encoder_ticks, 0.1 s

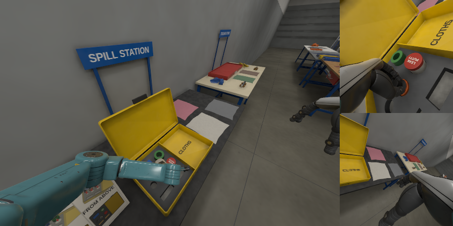R joints 65 71 -28 127 -104 99 -136, 400 -334 469, 0 0 -100, 100 0 0, 96, tips 15 -12 123, 21 106 124, 4 106 125. L joints 51 18 -94 92 19 -100 126, 404 107 59, 0 0 -100, -71 -70 0, 14, tips 15 -32 124, 22 -60 125, 4 -61 125. Torso joints 450. Base. Camera 114 15 701, 79 14 -60, 17 -99 0
2789,2856,1729,3489,861,3178,501,96,15,-12,123,21,106,124,4,106,125,2629,2248,984,3100,2268,912,3485,14,15,-32,124,22,-60,125,4,-61,125,450,0,0,2048

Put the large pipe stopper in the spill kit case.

2790,2856,1729,3488,861,3178,501,96,15,-12,123,21,106,124,4,106,125,2628,2248,984,3100,2267,912,3485,0,15,-32,124,22,-59,125,4,-60,125,450,0,0,2048
